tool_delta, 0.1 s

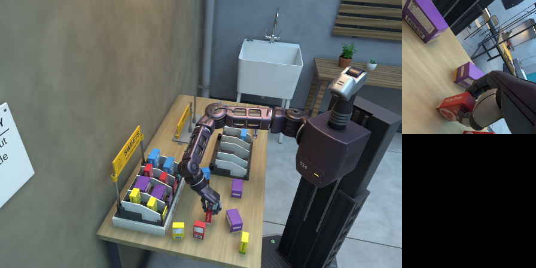R 71 905 751, -5 97 -24, 98 0 -20, 19, tips 13 22 104, 20 54 105, 6 54 105, -8 34 53, -17 33 48. Base. Camera 965, 2 58 81, 100 -4 0

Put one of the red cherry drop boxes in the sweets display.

R500500500500500500485t501517495i499491498m500492497r500500498l501500499 B500500500
